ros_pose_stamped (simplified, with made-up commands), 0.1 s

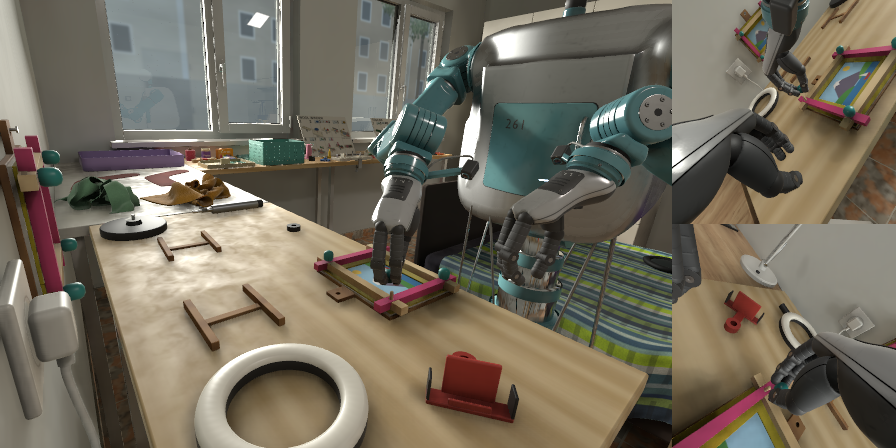R 576 32 62, 0 0 -100, 92 39 0, 7, tips 15 35 124, 23 54 124, 7 61 125. L 460 161 88, 0 -1 -100, -95 30 0, 26, tips 15 -26 124, 23 -68 126, 6 -68 125. Base. Camera 923 337 275, -59 -75 -30, -79 61 4
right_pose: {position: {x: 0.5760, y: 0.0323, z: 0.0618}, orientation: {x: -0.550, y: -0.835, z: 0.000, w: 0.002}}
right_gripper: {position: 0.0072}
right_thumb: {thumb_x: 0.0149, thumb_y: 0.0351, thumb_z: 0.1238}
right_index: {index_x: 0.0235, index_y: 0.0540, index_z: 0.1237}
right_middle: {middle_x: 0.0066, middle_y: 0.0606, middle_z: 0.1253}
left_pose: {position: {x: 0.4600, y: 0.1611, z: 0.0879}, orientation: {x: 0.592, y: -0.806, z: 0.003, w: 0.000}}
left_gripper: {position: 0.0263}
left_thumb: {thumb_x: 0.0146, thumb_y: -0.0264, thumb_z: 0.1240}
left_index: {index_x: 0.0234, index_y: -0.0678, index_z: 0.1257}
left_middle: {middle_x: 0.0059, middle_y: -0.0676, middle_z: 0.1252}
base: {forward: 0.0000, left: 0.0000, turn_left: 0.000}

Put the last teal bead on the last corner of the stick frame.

right_pose: {position: {x: 0.5762, y: 0.0394, z: 0.0568}, orientation: {x: -0.550, y: -0.835, z: -0.002, w: 0.002}}
right_gripper: {position: 0.0000}
right_thumb: {thumb_x: 0.0137, thumb_y: 0.0421, thumb_z: 0.1218}
right_index: {index_x: 0.0233, index_y: 0.0528, index_z: 0.1237}
right_middle: {middle_x: 0.0061, middle_y: 0.0528, middle_z: 0.1220}
left_pose: {position: {x: 0.4600, y: 0.1610, z: 0.0881}, orientation: {x: 0.592, y: -0.806, z: 0.004, w: 0.000}}
left_gripper: {position: 0.0268}
left_thumb: {thumb_x: 0.0148, thumb_y: -0.0259, thumb_z: 0.1240}
left_index: {index_x: 0.0240, index_y: -0.0680, index_z: 0.1257}
left_middle: {middle_x: 0.0059, middle_y: -0.0677, middle_z: 0.1252}
base: {forward: 0.0000, left: -0.0002, turn_left: 0.000}
